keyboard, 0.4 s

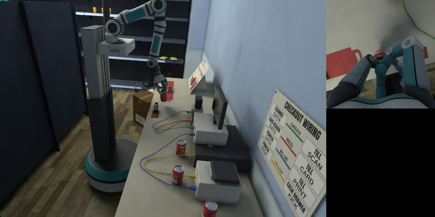R 45 629 1500, 43 89 -15, -88 37 -28, 32, tips 0 15 122, 19 -10 106, 21 27 149, 13 -18 88, -29 -11 148. Base. Camera 760, 2 46 89, 100 -5 0

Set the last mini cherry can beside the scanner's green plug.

> d38 r6 s64 i3 e3 x15
